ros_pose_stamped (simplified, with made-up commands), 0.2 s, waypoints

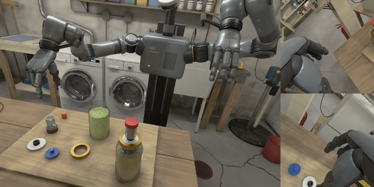R 682 -331 278, 0 0 -100, 100 2 0, 58, tips 17 -7 124, 28 92 126, 6 44 75, -13 41 67. L 544 226 403, 0 0 -100, -100 0 0, 96, tips 17 13 122, 29 -106 123, 6 -107 125, -18 -107 121. Base. Camera 1100 114 563, -86 -20 -46, -28 96 9
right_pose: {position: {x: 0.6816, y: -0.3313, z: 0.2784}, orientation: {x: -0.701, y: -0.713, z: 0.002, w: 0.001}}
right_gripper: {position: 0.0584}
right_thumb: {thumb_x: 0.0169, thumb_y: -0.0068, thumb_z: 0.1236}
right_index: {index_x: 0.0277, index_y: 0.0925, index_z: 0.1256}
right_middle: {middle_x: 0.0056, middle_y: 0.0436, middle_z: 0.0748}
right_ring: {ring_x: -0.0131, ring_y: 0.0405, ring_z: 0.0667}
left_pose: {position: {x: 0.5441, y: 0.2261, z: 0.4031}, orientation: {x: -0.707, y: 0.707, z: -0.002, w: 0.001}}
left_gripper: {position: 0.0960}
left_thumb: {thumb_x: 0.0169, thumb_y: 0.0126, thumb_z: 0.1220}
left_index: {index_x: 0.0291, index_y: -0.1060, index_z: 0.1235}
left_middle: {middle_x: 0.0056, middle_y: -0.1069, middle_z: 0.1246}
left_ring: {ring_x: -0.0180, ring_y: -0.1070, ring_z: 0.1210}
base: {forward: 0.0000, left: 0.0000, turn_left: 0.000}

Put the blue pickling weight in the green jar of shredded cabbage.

right_pose: {position: {x: 0.7241, y: -0.3145, z: 0.1398}, orientation: {x: -0.666, y: -0.746, z: 0.003, w: -0.001}}
right_gripper: {position: 0.0357}
right_thumb: {thumb_x: 0.0169, thumb_y: 0.0052, thumb_z: 0.1236}
right_index: {index_x: 0.0270, index_y: 0.0824, index_z: 0.1250}
right_middle: {middle_x: 0.0056, middle_y: 0.0439, middle_z: 0.0755}
right_ring: {ring_x: -0.0131, ring_y: 0.0395, ring_z: 0.0666}
left_pose: {position: {x: 0.5448, y: 0.2251, z: 0.4030}, orientation: {x: -0.707, y: 0.707, z: 0.000, w: 0.000}}
base: {forward: 0.0003, left: 0.0000, turn_left: 0.000}
